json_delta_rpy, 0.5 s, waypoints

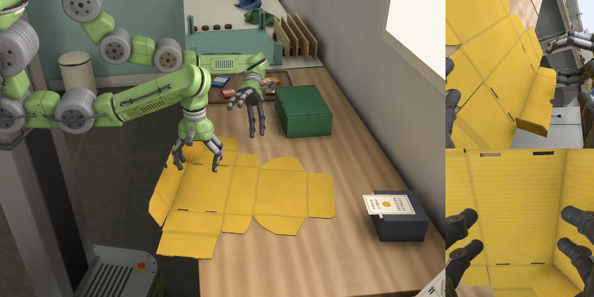R 494 -98 975, 0 0 -100, -100 -5 0, 81, tips 18 -48 146, 18 49 147, -18 49 147, -18 -49 147. L 594 136 991, 1 -93 -36, -43 -33 84, 126, tips 18 73 147, 18 -73 146, -18 -73 146, -18 73 146. Base. Camera 790 -1114 1711, -18 82 -55, 98 19 -3

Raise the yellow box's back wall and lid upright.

{"right": {"position": {"x": 1.2, "y": 4.8, "z": -78.5}, "rotation": {"roll": -0.1, "pitch": 0.0, "yaw": 0.1}, "thumb": {"thumb_x": 0.0, "thumb_y": -0.2, "thumb_z": 0.0}, "index": {"index_x": 0.0, "index_y": -0.5, "index_z": -0.2}, "middle": {"middle_x": 0.0, "middle_y": -1.0, "middle_z": 0.0}, "ring": {"ring_x": 0.0, "ring_y": 1.0, "ring_z": 0.0}}, "left": {"position": {"x": 1.1, "y": 4.3, "z": -44.6}, "rotation": {"roll": 0.0, "pitch": 0.1, "yaw": 0.0}, "thumb": {"thumb_x": 0.0, "thumb_y": -0.1, "thumb_z": 0.0}, "index": {"index_x": 0.0, "index_y": -0.1, "index_z": -0.1}, "middle": {"middle_x": 0.0, "middle_y": -0.1, "middle_z": -0.1}, "ring": {"ring_x": 0.0, "ring_y": -0.7, "ring_z": 0.5}}, "base": {"forward": 0.2, "left": 0.4, "turn_left": 0.0}}
